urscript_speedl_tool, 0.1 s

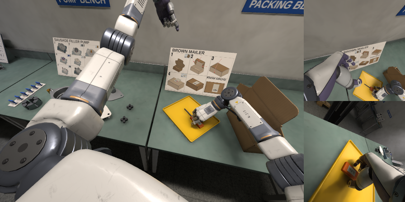R 265 560 356, -14 96 24, -87 0 -48, 32, tips 15 14 124, 15 80 125, 7 43 75, -10 40 67, -22 39 59. L 122 155 637, 50 71 -48, -24 -42 -87, 32, tips 15 -14 125, 15 -80 125, 6 -43 74, -10 -40 66, -21 -39 60. Base. Head 34 47. Camera 580, 0 74 68, 100 0 0

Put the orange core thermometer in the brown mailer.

speedl(in_tool([-0.002, 0.002, 0.002, 0.00, 0.00, 0.00]), a=5) # right
rq_move(209) # right
set_thumb([0.000, 0.060, 0.000]) # right
set_index([0.000, -0.060, 0.000]) # right
set_middle([0.000, 0.000, 0.000]) # right
set_ring([0.000, 0.000, 0.000]) # right
set_little([0.000, 0.000, 0.000]) # right
speedl(in_tool([0.000, 0.000, 0.000, 0.00, 0.00, 0.00]), a=5) # left
rq_move(170) # left
set_thumb([0.000, 0.000, 0.000]) # left
set_index([0.000, 0.000, 0.000]) # left
set_middle([0.000, 0.000, 0.000]) # left
set_ring([0.000, 0.000, 0.000]) # left
set_little([0.000, 0.000, 0.000]) # left
set_base([0.000, 0.000, 0.00])
set_head([0.00, 0.00])
